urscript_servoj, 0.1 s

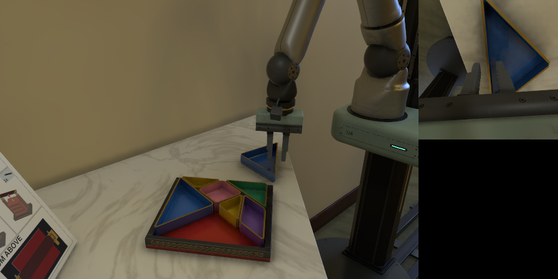R joints 14 25 1 133 -1 23 -49, 398 -82 31, 0 0 -100, 60 -80 0, 24. Torso joints 493. Camera 1093 437 449, -61 -68 -40, -74 67 -1
servoj([0.2365, 0.4354, 0.0126, 2.3131, -0.0115, 0.3931, -0.8551])
rq_move(200)
set_torso([0.493])

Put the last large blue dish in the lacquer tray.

servoj([0.2365, 0.4343, 0.0126, 2.3127, -0.0115, 0.3946, -0.8552])
rq_move(255)
